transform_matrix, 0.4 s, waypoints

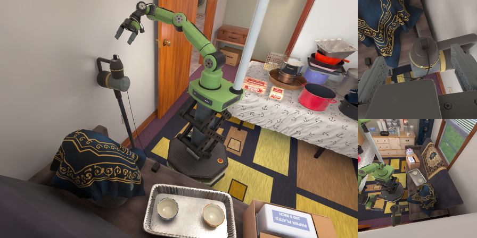R 370 -452 710, 73 16 -67, 26 -96 6, 94. Camera 957 677 1133, -54 -54 -64, -75 66 7
matrix: 0.637 0.260 0.726 0.370 0.215 -0.964 0.157 -0.452 0.740 0.056 -0.670 0.710; gripper: 0.094

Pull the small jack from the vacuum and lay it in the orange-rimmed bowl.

matrix: 0.654 0.203 0.729 0.363 0.138 -0.979 0.150 -0.469 0.744 0.003 -0.668 0.677
